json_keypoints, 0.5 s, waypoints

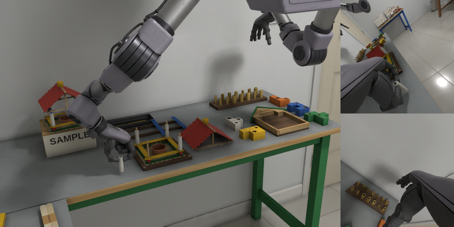R 511 -259 317, 0 0 -100, 100 0 0, 96, tips 15 -12 123, 26 105 124, 5 106 125, -16 106 122, -40 102 103. L 209 499 49, 0 0 -100, 0 100 0, 2, tips 16 -32 108, 22 -55 110, 5 -44 70, -11 -40 63, -27 -38 56. Base. Camera -826 727 628, 86 -34 -37, -39 -92 -5
{"right": {"points": [511.2, -259.2, 437.2, 453.2, -259.2, 317.2, 569.2, -259.2, 317.2], "thumb": [15.0, -12.0, 123.1], "index": [25.9, 105.4, 124.4], "middle": [5.0, 106.3, 125.3], "ring": [-16.1, 106.2, 121.7], "little": [-39.7, 102.0, 103.2]}, "left": {"points": [208.5, 498.9, 168.6, 208.6, 510.3, 48.6, 208.6, 488.1, 48.5], "thumb": [15.7, -32.2, 108.4], "index": [21.6, -55.1, 109.9], "middle": [5.0, -43.6, 69.5], "ring": [-11.4, -40.2, 62.6], "little": [-27.1, -37.8, 56.1]}, "base": [0.0, 0.0, 0.000]}

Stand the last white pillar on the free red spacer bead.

{"right": {"points": [511.1, -258.9, 437.1, 453.1, -258.9, 317.1, 569.1, -258.9, 317.1]}, "left": {"points": [219.5, 431.2, 251.3, 219.5, 440.5, 131.2, 219.6, 420.3, 131.4], "thumb": [16.2, -33.9, 107.5], "index": [21.6, -53.3, 108.6], "middle": [5.0, -43.6, 70.1], "ring": [-11.4, -41.1, 61.6], "little": [-27.1, -37.8, 57.5]}, "base": [0.0, 0.1, 0.000]}
